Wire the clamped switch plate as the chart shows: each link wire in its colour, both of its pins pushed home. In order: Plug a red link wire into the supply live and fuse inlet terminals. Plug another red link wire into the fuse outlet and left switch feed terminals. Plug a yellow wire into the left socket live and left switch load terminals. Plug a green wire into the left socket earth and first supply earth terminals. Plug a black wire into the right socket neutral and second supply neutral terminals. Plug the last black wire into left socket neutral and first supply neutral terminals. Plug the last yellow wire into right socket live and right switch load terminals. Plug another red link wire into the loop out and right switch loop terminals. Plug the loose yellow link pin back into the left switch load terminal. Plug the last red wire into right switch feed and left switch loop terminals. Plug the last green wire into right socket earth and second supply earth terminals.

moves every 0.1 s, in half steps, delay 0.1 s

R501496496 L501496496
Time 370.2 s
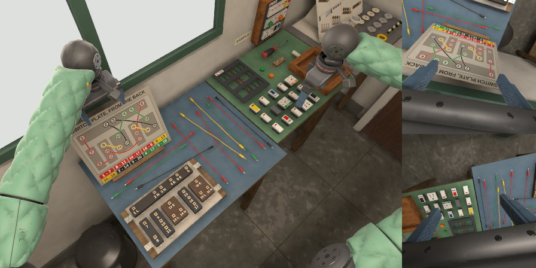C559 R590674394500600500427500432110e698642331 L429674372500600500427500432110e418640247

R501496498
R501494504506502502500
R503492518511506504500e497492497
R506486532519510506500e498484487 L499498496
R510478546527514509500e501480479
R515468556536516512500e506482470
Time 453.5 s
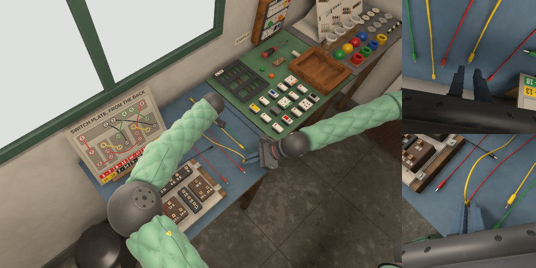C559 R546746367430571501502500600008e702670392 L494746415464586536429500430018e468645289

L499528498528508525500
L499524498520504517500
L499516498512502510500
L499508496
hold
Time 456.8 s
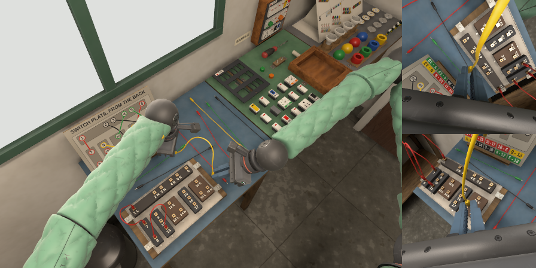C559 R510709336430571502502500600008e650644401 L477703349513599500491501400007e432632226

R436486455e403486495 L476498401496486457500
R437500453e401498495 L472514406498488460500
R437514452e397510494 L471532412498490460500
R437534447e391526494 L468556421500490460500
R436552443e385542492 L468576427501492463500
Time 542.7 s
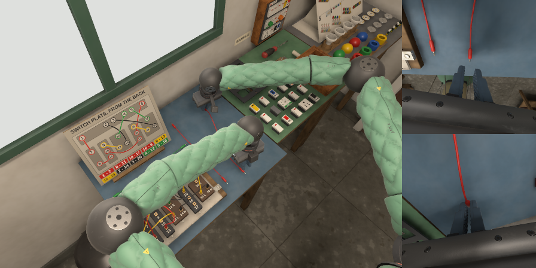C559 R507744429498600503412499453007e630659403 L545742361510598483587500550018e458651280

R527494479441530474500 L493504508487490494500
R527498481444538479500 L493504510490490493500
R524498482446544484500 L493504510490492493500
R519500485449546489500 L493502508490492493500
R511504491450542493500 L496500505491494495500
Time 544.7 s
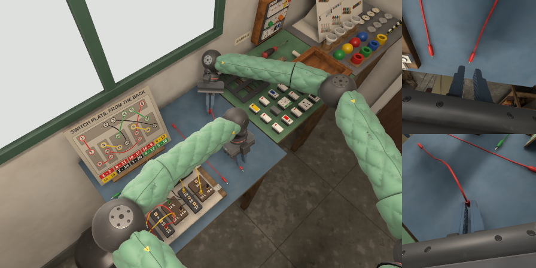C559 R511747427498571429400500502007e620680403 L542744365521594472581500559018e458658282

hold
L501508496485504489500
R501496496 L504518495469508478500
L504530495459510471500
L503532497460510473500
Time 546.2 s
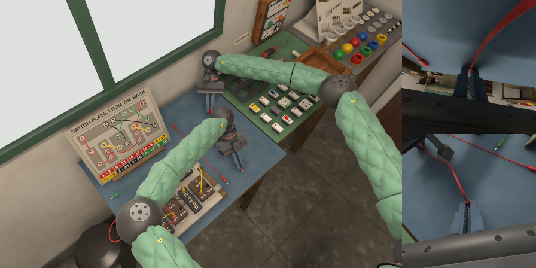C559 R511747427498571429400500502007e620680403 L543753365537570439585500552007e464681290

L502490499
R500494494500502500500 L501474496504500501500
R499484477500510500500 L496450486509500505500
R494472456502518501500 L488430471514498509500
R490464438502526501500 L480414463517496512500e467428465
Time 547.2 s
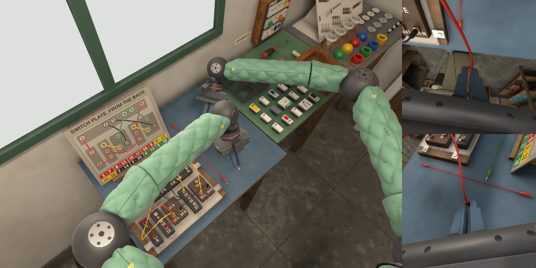C559 R505735404477572434405500532007e638673405 L533721352525590463583500556007e449649269

R465458408500524500500 L450404451533496523500
R465460408500522500500 L450414451533494523500
R465466408498520501500 L444424451536494526500
R466470412498520501500e484488499 L441440453535494528500
R466478412499518502500e482486499 L437458453539494531500
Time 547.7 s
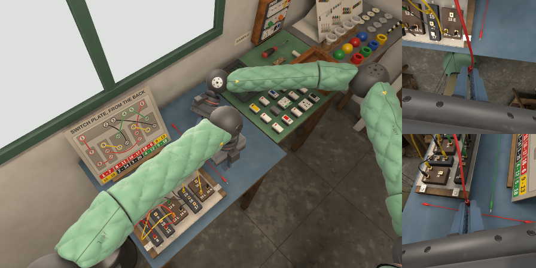C559 R496726381465571439413500550007e641667405 L520700340504600494580500560007e441627244

R468482415499518502500e478480497 L432482454541494531500
R473492423498516501500e473492498 L429516457543494532500
R476500434498516499500 L426544463542492534500
R483512447500514500500 L429572472541492536500
R489520459500512500500 L437590479539494535500e477540478
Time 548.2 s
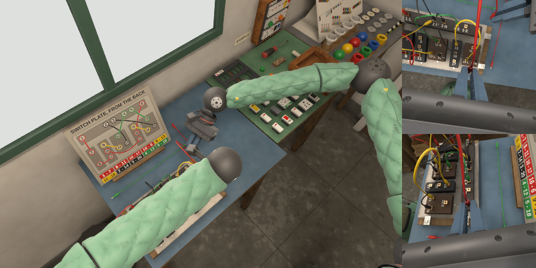C559 R490725363456571444422500562007e638661404 L501706330475592529576500565007e435623223

R495528475500512500500 L452602487538494533500e481554507
R497530482500510500500 L466602494533494529500e482566530
R501528490502508501500 L480596498528496525500e486574546
R502524492 L490582499521498521500e490570547
R503512497500502500500 L496548499513498512500e494546532
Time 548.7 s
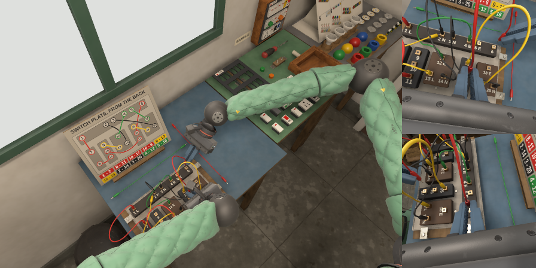C559 R489733359452571448427500568007e637662404 L493732329454573550574500568007e431638228

hold
hold
R501496496
hold
hold
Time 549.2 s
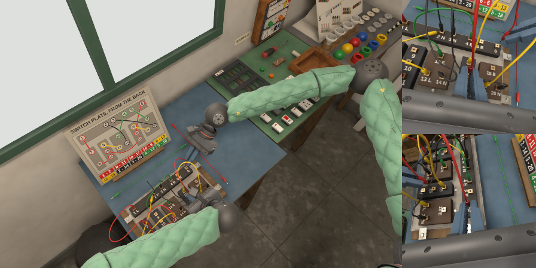C559 R489734359452571448427500568007e637662404 L493734329452571552573500568007e431639230

R500498500
hold
hold
hold
L499492498
R503498497 L499488496
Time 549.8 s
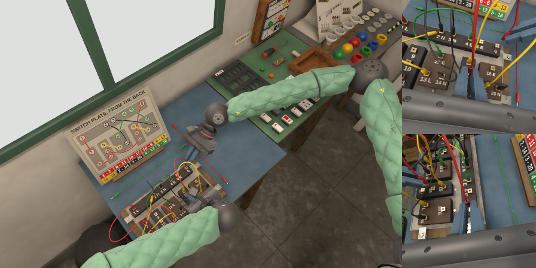C559 R489734359452571448427500568007e637663404 L493733329452571552573500568007e431639230

R503500497 L504488493
R501502498 L509492490
R499504498 L512500487
R501504498 L510506486
R501504498 L507514490
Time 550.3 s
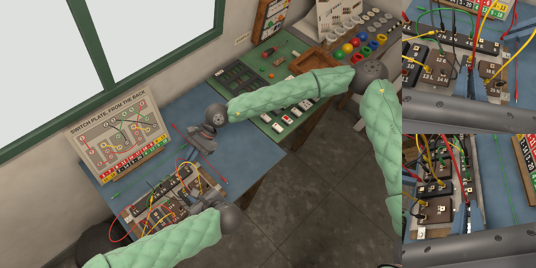C559 R489735359452570448427500568007e637663404 L495733327452571552573500568007e431639230

R501504498 L504518495e500516513
R501504496 L501520498
R501504496 L498516499
L495510503
R499502498 L492502506
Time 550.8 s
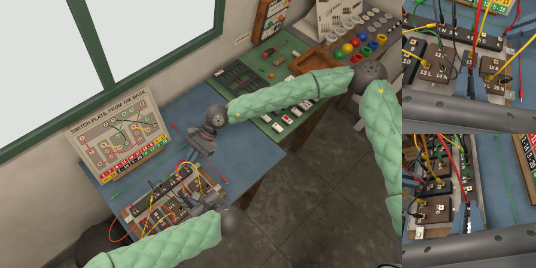C559 R489737359452570448427500568007e637664404 L495738327452571552573500568007e431642232

L489498507
R501500498 L491496508
L494496505
hold
hold
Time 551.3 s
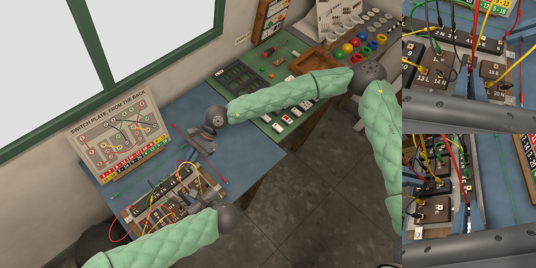C559 R489737359452571448427500568007e637664404 L493738329452571552573500568007e430642231

hold
hold
hold
R501496496 L501496496
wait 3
R501500498 L501502498
R499504498 L501506498
R499508498 L501508498e501508509
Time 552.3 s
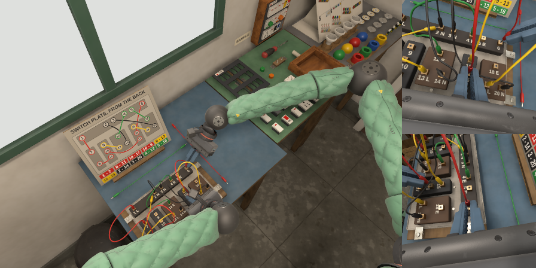C559 R489738359452570448427500568007e637665404 L493738329452571552573500568007e430643231

R499508498 L501506498
L501504498
hold
R501500496
hold
L501498498500500500500
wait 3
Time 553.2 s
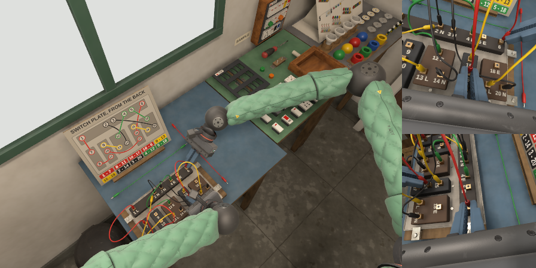C559 R489739359451570448427500568007e637666404 L493739329452571552573500568007e431643232

L501498498500500500510
hold
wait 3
R501504496 L498500499
R501510496 L498502501
R501514496 L493502504
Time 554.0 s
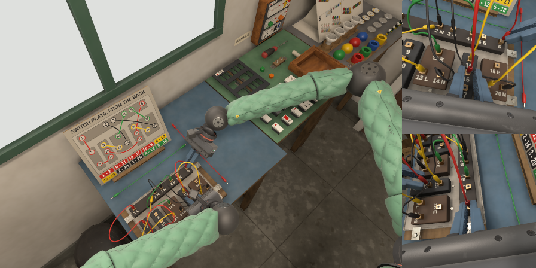C559 R489739359451570448427500568007e637666404 L493740329452571552573500568017e430643232

R499514496 L489500509
R499514496 L489494509
R499512496 L494488505
R500514494 L500484500
R500516494 L501484496
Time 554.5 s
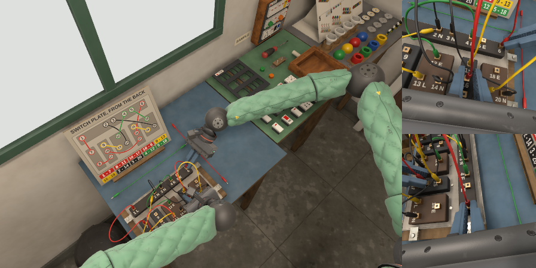C559 R489741359451570448427500568007e637667404 L491739331452571552573500568017e430643232

L505490491e502496501
R501516496 L509498486e501500502
R501514496503500497500 L510504488e500506506
R503512497 L507506490
R501506496 L504506495
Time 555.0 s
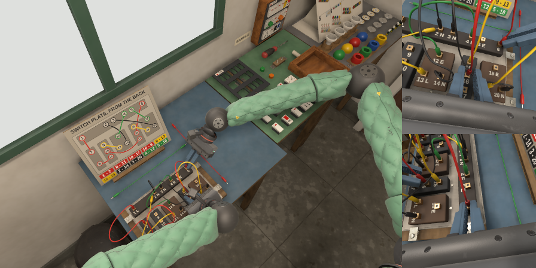C559 R489741359451569448427500568007e637668405 L493738329452571552573500568017e431643232

R501500496 L501504496
R501498496
hold
hold
hold
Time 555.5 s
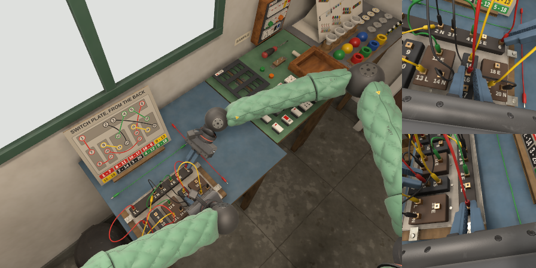C559 R489741359451570448427500568007e637667404 L493739329452571552573500568017e430643232

L501498498500500500483
L501498498
hold
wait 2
L501492498
L501482498
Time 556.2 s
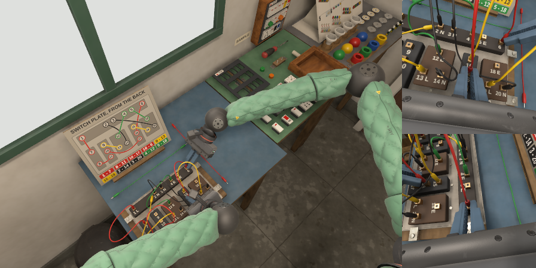C559 R489741359451570448427500568007e637666404 L493739329452571552573500568007e430643232

L501472498
L501470496e502486492
L501474496e502486494
L501476498e500490494
L494484505e497500495
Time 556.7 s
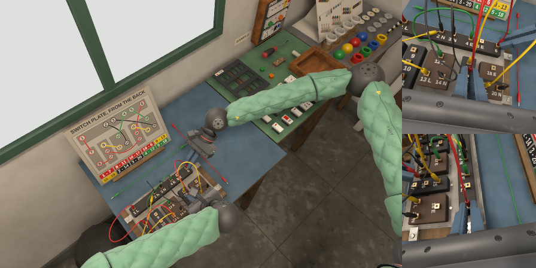C559 R489741359451570449427499569007e637666404 L493733329452571552573500568007e431639230

L491492510e497502497
L488498511e499506502
L491500510
L494500505
L498498501
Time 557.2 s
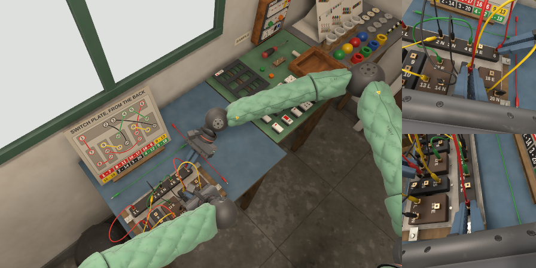C559 R489741359451570448427500568007e637666404 L491732331452571552573500568007e431638229

hold
L501498498
hold
L504506499
L505516504
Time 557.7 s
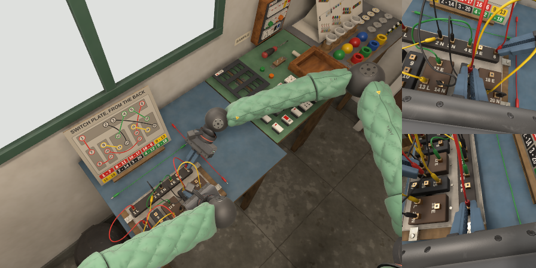C559 R489741359451571449427500569007e637666404 L491733332452571552573500568007e431639230

L507526504
L508528502e500524521
L509522499e500518519
L511510497e502514515
L514502490e500510508
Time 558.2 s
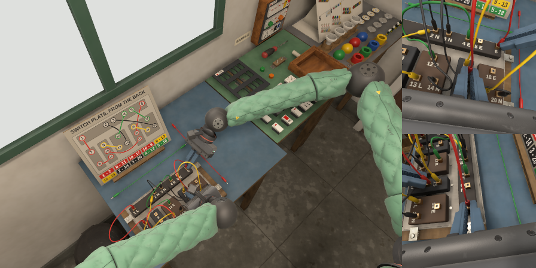C559 R489741359451570448427500568007e637666404 L492739333452571552573500568007e431643234

L516500482e499508504
L518498476e499506504
L518498476e499508504
L517498480e499506504
L514496483e499506502
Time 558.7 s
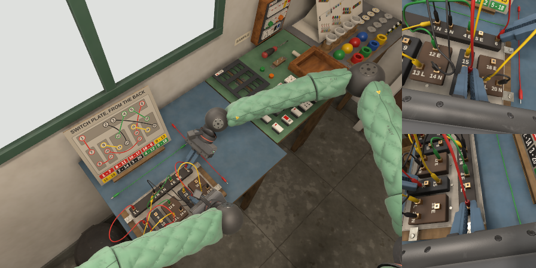C559 R489741359451570449427500569007e637666404 L497739328452571552573500568007e432643235

L505490489e499500498
L497482495e495496488
L487482500e495496484
L480486504e493500481
L479490508e494500486
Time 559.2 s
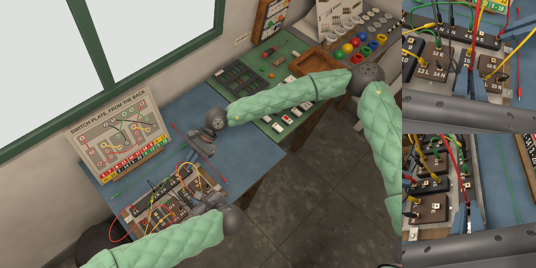C559 R489741359451570449427500569007e637666404 L495736328452571552573500568007e431641232

L486494506e495502490
L493496502
L498498499
hold
hold
L501502496
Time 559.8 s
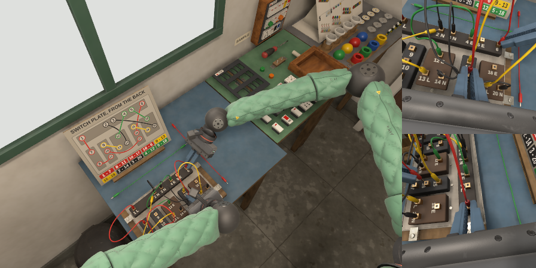C559 R489741359451570448427500568007e637666404 L493736329452571552573500568007e431641231

L501506496
L501510498
L501508498
L501508498
L501506498
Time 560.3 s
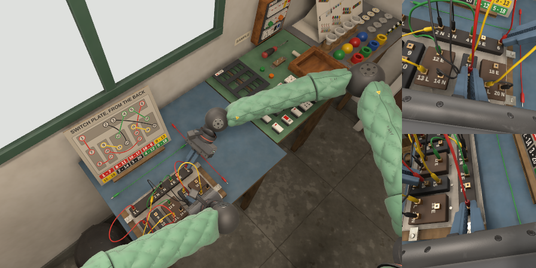C559 R489741359451570448427500568007e637666404 L493738329452571552573500568007e430643232

hold
L501502496
hold
hold
L501506498
L501512498e498512506
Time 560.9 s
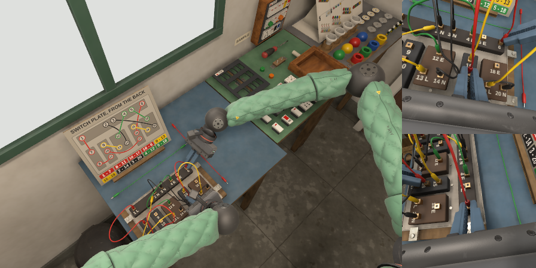C559 R489741359451570448427500568007e637666404 L493739329452570552573500568007e430644232

L501516498e500512508
L501516498
L501514498
L501514498
L498516499
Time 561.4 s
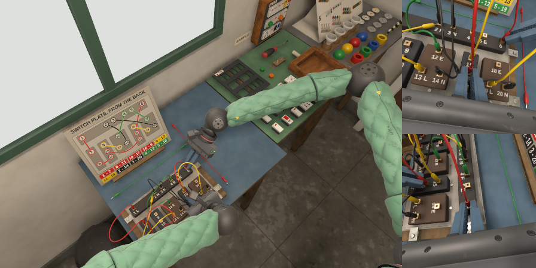C559 R489741359451571449427499569007e636666404 L493741329451570553573500568007e430645233

L498518499
L501518498
hold
L501516496
L502512494
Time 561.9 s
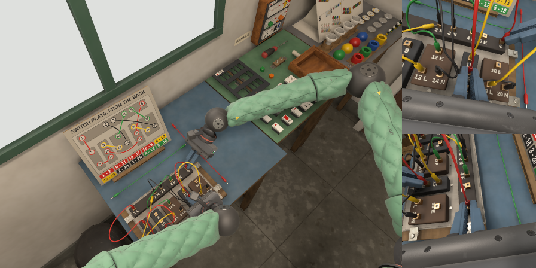C559 R489741359451570449427499569007e636667404 L493741329450569553573500568007e430645233

L501506496
L501502496
L501500496
hold
hold
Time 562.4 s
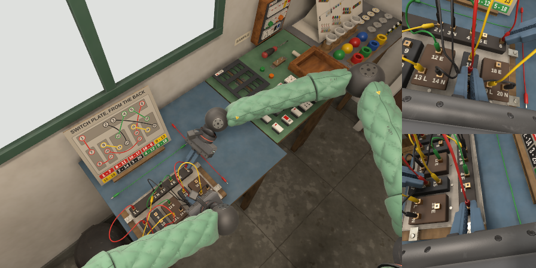C559 R489741359451570448427500568007e637667404 L493741329452570552573500568007e430645233

R501496496500500500500 L501496496500500500500
hold
hold
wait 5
R501496496500500500510 L501496496500500500510
hold
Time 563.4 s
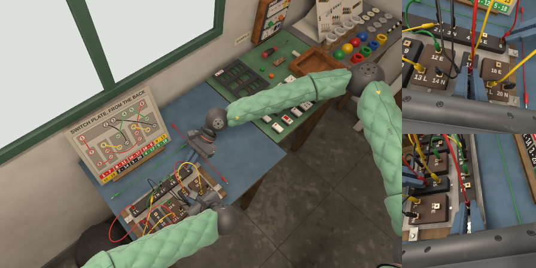C559 R489741359451570449427500569007e637666404 L493741329452570552574500568007e430645232

hold
hold
R500496500 L501496496
R505488506 L507490492
R513474512501500498500 L513476485
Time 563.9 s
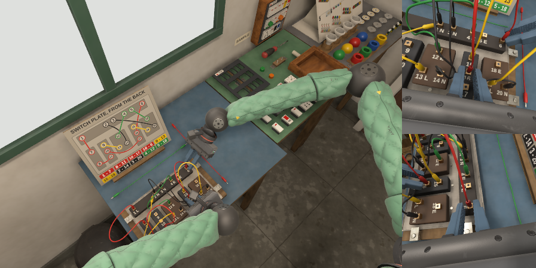C559 R490740359451570448427500569017e637666404 L493740328452570552573500568017e430644232

R523456522 L523460474
R531442528 L530444465e504466487
R538430535 L538432457e509456486
R541428538 L537426461497502497500e509454478
R536434534499502502500 L525428474486508490500e498456451
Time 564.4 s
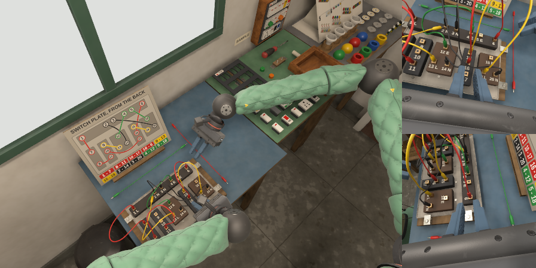C559 R498726367451571449427500569017e648661404 L501726320452571552574500567017e432635228

R528444525498504501500 L508432488477520480500e494458423
R519458512497506503500 L495438494473534479500
R515466505497506503500 L487442494472546481500
R513476500496508505500 L483446495473556485500
R511482497494508505500 L478452495474562488500
